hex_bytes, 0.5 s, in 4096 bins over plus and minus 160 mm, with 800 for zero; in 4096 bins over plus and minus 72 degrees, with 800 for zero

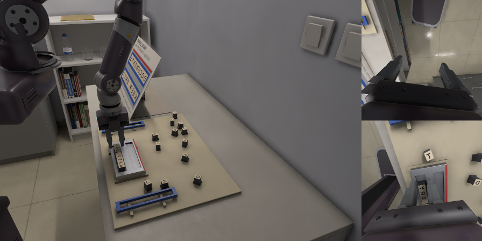R -213 507 697, -1 100 0, 94 1 35, 28. L -555 350 865, 0 100 0, -100 0 -9, 94. Base. Camera 1381, 1 51 86, 100 -2 0

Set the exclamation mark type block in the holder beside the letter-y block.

9069987208008027B0B378048027FF800800800000800800800
